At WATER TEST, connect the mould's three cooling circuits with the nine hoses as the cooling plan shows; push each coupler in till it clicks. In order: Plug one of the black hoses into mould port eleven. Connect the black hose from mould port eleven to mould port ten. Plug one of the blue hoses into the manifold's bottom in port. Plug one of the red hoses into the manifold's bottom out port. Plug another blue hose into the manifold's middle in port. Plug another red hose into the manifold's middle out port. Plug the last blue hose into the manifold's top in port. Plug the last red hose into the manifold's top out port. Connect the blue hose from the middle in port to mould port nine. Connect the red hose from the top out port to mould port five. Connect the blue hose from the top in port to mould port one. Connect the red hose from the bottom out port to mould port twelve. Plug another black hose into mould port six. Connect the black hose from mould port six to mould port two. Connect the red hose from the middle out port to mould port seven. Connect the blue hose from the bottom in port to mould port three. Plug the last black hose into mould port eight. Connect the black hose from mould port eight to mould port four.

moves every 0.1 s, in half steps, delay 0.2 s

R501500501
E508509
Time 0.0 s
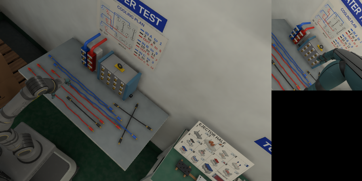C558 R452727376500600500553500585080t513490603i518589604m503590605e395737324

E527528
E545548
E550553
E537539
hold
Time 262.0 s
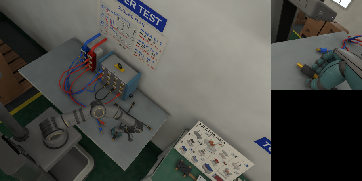C558 R533847360484596478408493539024t512521605i518557605m503557605e499767371

hold
Rt500503500i500498500m500497500
Rt500505500i500496500m500495500
Ri500496500m500495500
Rt500505500i500496500m500494500
Rt500505500i500495500m500494500
Rt501500500i500499500m500494500
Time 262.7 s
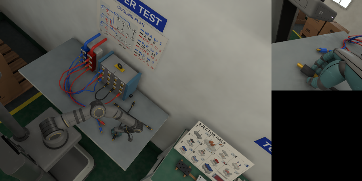C558 R533847361484596478408493539016t512525605i518554605m503554606e499767371

Rt500499500i500501500m500493499
Rm500493499
Rm500493499
Rt501507498i500496499m500498499
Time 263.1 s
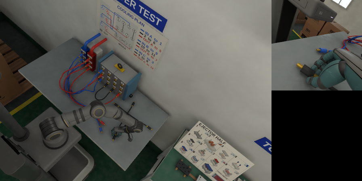C558 R533847361484596478408493539014t512524605i518554606m503549606e499767371

Rt501515495i499491497m501496497
Rt502522492i499486495m501493496
Rt502522492i499486495m501491496
hold
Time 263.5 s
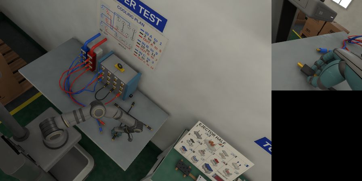C558 R533847361484596478408493539010t513527604i518552605m504549605e499767371

R500498500m500492496
R500486503
R498468507500502500500t502518494i499488496m500493497
R491452517499516499500t501515495i499490497m500494497
R482444525497532497500
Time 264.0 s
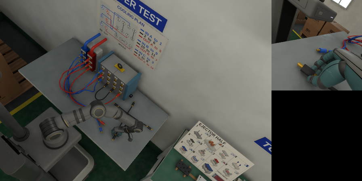C558 R533845361484596478408493539010t513527604i518552605m503548605e498765372

R471438536496550496500
R462436542496562493500
R457436541500570492500t501517494i500489496m501493497
R455438540503574489500t502519493i500487496
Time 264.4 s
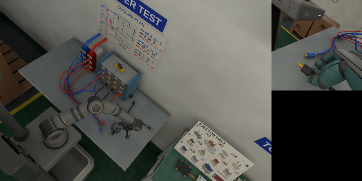C558 R529834367481596481421497561010t513527604i517552605m503548605e493753374

R460442536507576490500t502521492i500486495m501492496
R464446535509574492500t502522492
R468450533510574493500m501491496
R474452533511574495500i499486494
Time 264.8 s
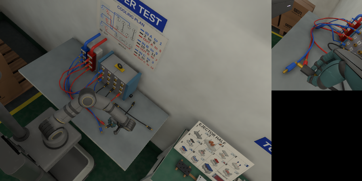C558 R522824374482598493457499590010t513527604i518552605m503548606e482736374

R478456535513574496500
R482460536514574500500
R485464539514574503500
R488468545514574506500
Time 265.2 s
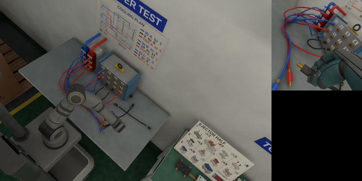C558 R517816381485599508502493600010t513527605i517551605m504548606e469724370

R488474551512572510500
R489478558512572513500
R487484565511572517500
R486488572509572521500
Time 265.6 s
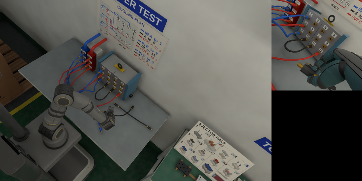C558 R515811390486597522546486588010t512527605i517551605m504548606e457715361

R481496579507570524500
R477500586504570527500
R473506587501570527500
R468508586499568528500
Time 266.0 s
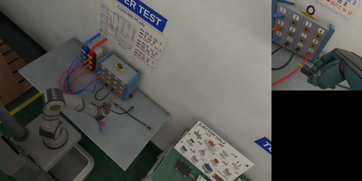C558 R512810404485593533580492559010t512527605i517551605m504548606e450712353

R472510569498554524500
R479508553498542518500
R486508538498532513500
R488506534498528513500t502519493i500488496m500492496e510504510
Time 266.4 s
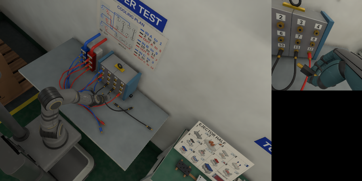C558 R506812417483591538596507527010t512527605i517551605m504548606e447712356

R486508538497532514500t502516494i500490497m499493497e518504510
R481512549495544518500
R473520562492558524500m500493497
R469524569492566527500t502518494i499489496m501492497
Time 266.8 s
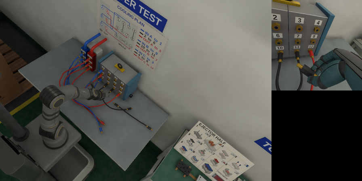C558 R504813424484590540599516505010t512527604i518551605m503549606e449713359

R473526570492570527500t503520492i499487495m501491496
R481526570494568525500t503522492i499486495
R491522569495566521500t503523491
R507516562497558514500
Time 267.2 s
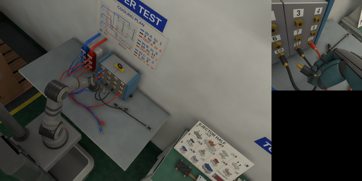C558 R499818436486590542588530464010t512527604i518551605m504549606e452718371

R517510553500546508500m500490495
R526504544501526504500
R526502536
R519500520t503519493i499488496m501492496
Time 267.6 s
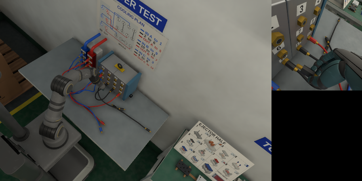C558 R501820447493589545571536440010t511527604i518551605m503549606e454725382

Rt503517495i499490497m501492497
R504498502501500499500
hold
Ri499489496
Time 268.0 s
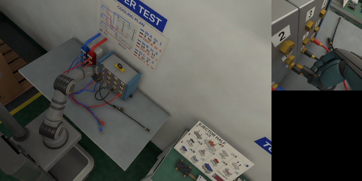C558 R503820449493589545571536439010t512527605i518551606m503549606e456727384

hold
R504498502499502501500
R508498509497502503500
R511498512496504504500
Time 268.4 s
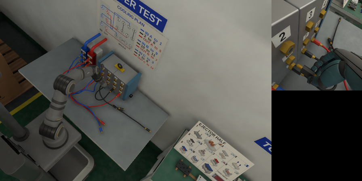C558 R504820450494589545571536439010t512527605i517551606m503548606e455728384

R511498512497502503500
R508498509
R507498507
R507498507
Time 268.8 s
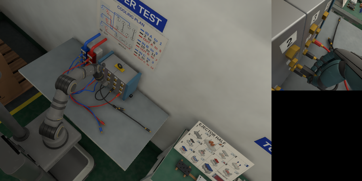C558 R505820452493590543569536437010t512527605i517551606m503548606e457730386

R507498507
hold
R506500503
R504500502t503519493i500488496m501491496
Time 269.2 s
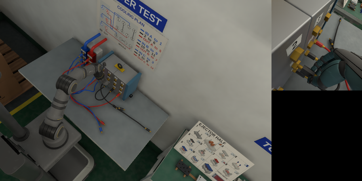C558 R506820453493590543569536437010t511527605i517551606m503548606e458731387

Rt503521492i500487495
Rt504523491i499486494m501490495
Rt504524490i499485494
R504498504
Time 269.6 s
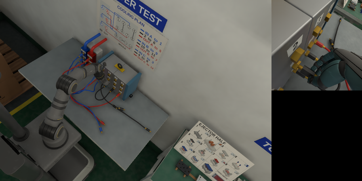C558 R506820453493590543569536437010t511527605i517551605m503548606e458731387

R506500506501498499500
R510500510501496499500
R511500512501494499500
R510498513
R510496516
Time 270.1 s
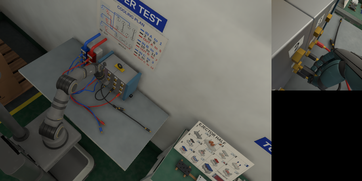C558 R507820454492590544570536438010t511527605i518551605m503548606e458731387

R511496520
R512498521
R511498523
R505498517
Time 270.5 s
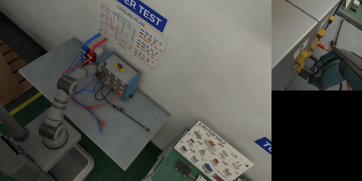C558 R508820455492590543571536439010t510528604i518551605m503549606e459733388

R503496509
R497498497
R496500493
hold
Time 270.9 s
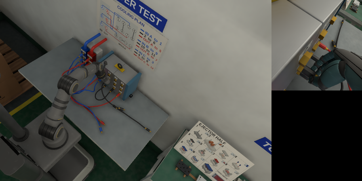C558 R508820455492590543571536439010t510528604i518551606m502549606e459733388

hold
R500498497
hold
Rm501489495
Rt503520493i499487495m501491496
Rt502509497i499495498m501499498
Rt501497499i499504499m500507499
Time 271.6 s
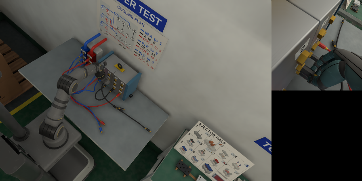C558 R508820455492590544571536440010t512527605i519551606m503549606e458732388

Rt500494500i499506500m500509499
Rt500493500i499506500m500509499
Rm500505500
Rt500498500i500501500m500501500
hold
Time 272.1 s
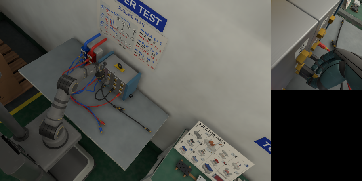C558 R508820455492590544571536440023t512522604i517557605m503558605e458731387

R496486493t500501500
R486466480500498500500
R477452464497488500500
R470452451492472500500
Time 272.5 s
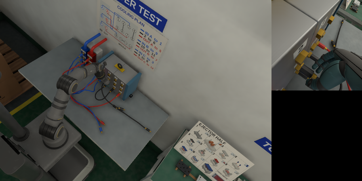C558 R507818454492590544571536440024t512521604i518558605m503558605e457730386

R477462441486454500500
R493474432482440498500
R520486431479432495500
R542496440478430494500
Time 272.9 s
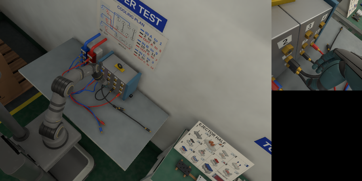C558 R502811444483592535584532456024t512521604i518558605m503558605e455721376

R559502452479428492500
R565504460479428490500
R564506463482428487500
R562506466483428485500
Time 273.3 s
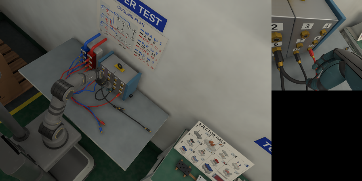C558 R511811433477596513597524493024t512521604i518558605m503558605e458719370

R562508466486428483500
R562510469488428481500e535502475
R560516467489428480500
R557520467492428480500
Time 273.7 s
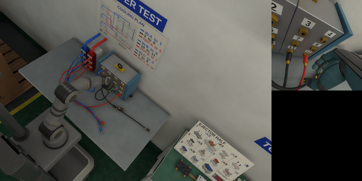C558 R522812427485599495593515535024t512521604i518558605m503558605e463719367

R554528467493428479500
R554534467496428479500
R553546466499428479500
R553556466502428479500
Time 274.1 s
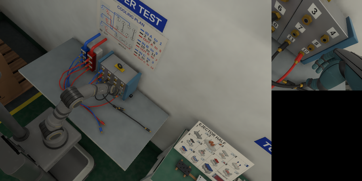C558 R532817421502599487570508571024t512521604i518558605m503558605e471721361

R547562469503432480500
R540566473505438482500
R530562479505450485500
R519556488506466489500
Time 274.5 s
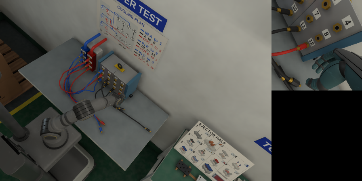C558 R541828416519598493535500594024t512521604i518558605m503558605e488731347

R509540495504480493500
hold
hold
hold
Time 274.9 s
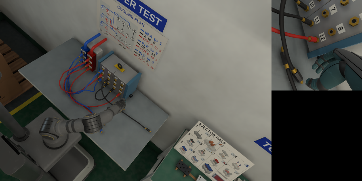C558 R544835414525597499519496598024t512521604i518558605m503558605e495740339

R500500500
hold
R497502500500500503500
R486506503501498513500
R476514504504494524500
R479522504505492531500
R487532501506492533500
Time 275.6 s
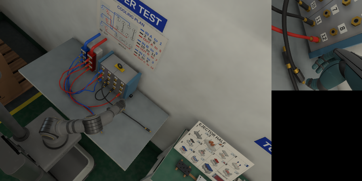C558 R542836414521598499519497598024t512521604i518558605m503558605e497744336

R493534501505494523500
R494532500
R493526501
R496520501
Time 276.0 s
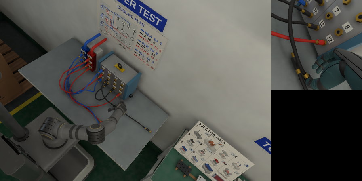C558 R539842415503600503515497599024t512521604i518558605m503558605e501756330

hold
hold
hold
hold
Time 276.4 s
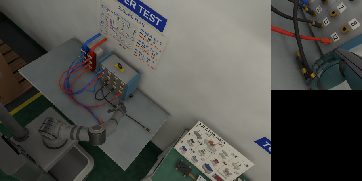C558 R538845415503600503514496599024t512521604i518558605m503558605e502757330

Rt500505500i500495500m500495500
hold
Ri500495500m500495500
Rt500504500i500495500m500495500
Rt500504500i500495500m500495500
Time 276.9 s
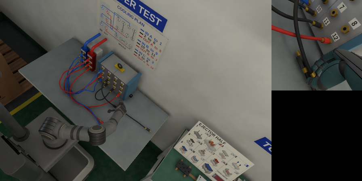C558 R538845415503600503514496599015t513525604i518553605m503553605e502757330

Rt500504500i500495500m500499500
Rt500499500i500494500
Rt500499500i500494500
Rt500507498i500496498m500496499
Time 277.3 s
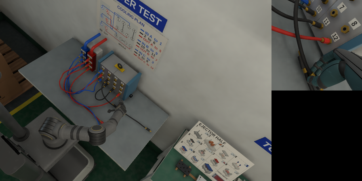C558 R538845415503600503514496599010t513527605i518548606m503552606e502757330

Rt501516495i499492496m500494498
Rt502524492i499488494m501492497
Rt503524491i499487494m501492497
hold
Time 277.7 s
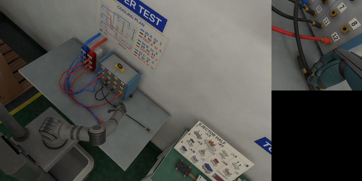C558 R538845415503600503514496599007t512528604i517547605m503550605e502757330

Rt502516494i499490496m500493497
R497490500
R496476498
R483458497500510500500
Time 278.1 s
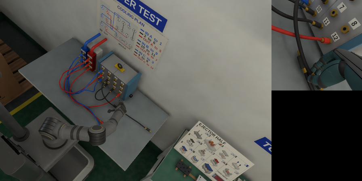C558 R538845415503600503514496599007t513529604i518547605m504550606e502757330

R466446491499524499500
R442448486497542497500
R421458481496556496500t502518493i499488495
R416468478497564494500t502520492i499487494m500492496
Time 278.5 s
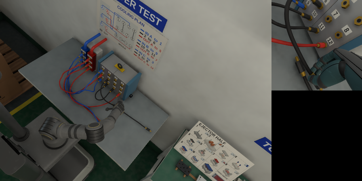C558 R533837413504600502527497596007t513529604i518547605m503550606e496742333

R423472480497566491500t503522491i499486494m500491496e352390641
R431476480497564491500e362430613
R435484482495564491500t503522491e381458584
R435490482493564493500e397474563
